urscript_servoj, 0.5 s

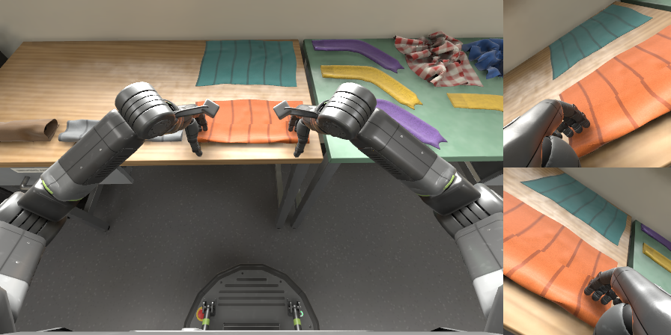R joints 52 35 -49 117 34 -90 59, 492 -114 801, -5 14 -99, 100 1 -5, 70, tips 14 4 124, 21 89 125, 4 89 125, -13 90 121, -28 92 108. L joints 49 36 -45 118 34 -90 57, 494 134 801, -5 -14 -99, -100 -1 6, 69, tips 14 -5 124, 21 -89 125, 4 -89 126, -13 -90 122, -27 -88 110. Torso joints 203. Base. Head 0 52. Camera 133 0 1271, 50 0 -86, 0 -100 0
servoj([0.9092, 0.6103, -0.8596, 2.0446, 0.5940, -1.5676, 1.0359]) # right
rq_move(69) # right
set_thumb([0.014, 0.004, 0.124]) # right
set_index([0.021, 0.089, 0.125]) # right
set_middle([0.004, 0.089, 0.125]) # right
set_ring([-0.013, 0.090, 0.121]) # right
set_little([-0.028, 0.092, 0.108]) # right
servoj([0.8531, 0.6271, -0.7769, 2.0518, 0.5922, -1.5748, 0.9897]) # left
rq_move(71) # left
set_thumb([0.014, -0.005, 0.124]) # left
set_index([0.021, -0.089, 0.125]) # left
set_middle([0.004, -0.089, 0.126]) # left
set_ring([-0.013, -0.090, 0.122]) # left
set_little([-0.027, -0.088, 0.110]) # left
set_torso([0.203])
set_base([0.000, 0.000, 0.0000])
set_head([0.0000, 0.9066])

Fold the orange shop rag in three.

servoj([0.8733, 0.6329, -0.8626, 2.1096, 0.5698, -1.5768, 1.0656]) # right
set_thumb([0.015, 0.004, 0.124]) # right
servoj([0.8141, 0.6446, -0.7807, 2.1207, 0.5614, -1.5905, 1.0297]) # left
set_thumb([0.015, -0.005, 0.124]) # left
set_little([-0.028, -0.091, 0.108]) # left
set_base([0.000, 0.000, -0.0001])
set_head([-0.0022, 0.9062])
